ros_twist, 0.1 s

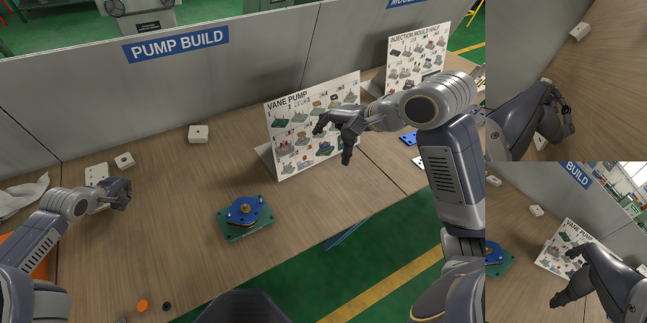R 463 -220 301, 0 0 -100, 92 39 0, 95, tips 15 -8 124, 23 102 125, 6 102 125, -10 40 66, -21 39 59. L 433 380 58, 0 1 -100, -100 0 0, 8, tips 18 -31 106, 18 -63 107, 7 -45 65, -10 -41 58, -22 -41 52. Base. Head 0 53. Camera 107 1 705, 60 0 -80, 0 -100 0

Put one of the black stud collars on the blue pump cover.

right_twist: {linear: {x: 0.000, y: 0.000, z: 0.000}, angular: {x: 0.00, y: 0.00, z: 0.00}}
right_gripper: {position: 0.095}
right_thumb: {thumb_x: 0.000, thumb_y: 0.000, thumb_z: 0.000}
right_index: {index_x: 0.000, index_y: 0.000, index_z: 0.000}
right_middle: {middle_x: 0.000, middle_y: 0.000, middle_z: 0.000}
right_ring: {ring_x: 0.000, ring_y: 0.000, ring_z: 0.000}
right_little: {little_x: 0.000, little_y: 0.000, little_z: 0.000}
left_twist: {linear: {x: -0.008, y: -0.238, z: 0.036}, angular: {x: 0.00, y: -0.01, z: 0.10}}
left_gripper: {position: 0.000}
left_thumb: {thumb_x: 0.000, thumb_y: 0.000, thumb_z: 0.000}
left_index: {index_x: 0.000, index_y: 0.000, index_z: 0.000}
left_middle: {middle_x: 0.000, middle_y: 0.000, middle_z: 0.000}
left_ring: {ring_x: 0.000, ring_y: 0.000, ring_z: 0.000}
left_little: {little_x: 0.000, little_y: 0.000, little_z: 0.000}
cmd_vel: {linear: {x: 0.000, y: 0.000}, angular: {z: 0.00}}
head: {pan: 0.00, tilt: 0.00}
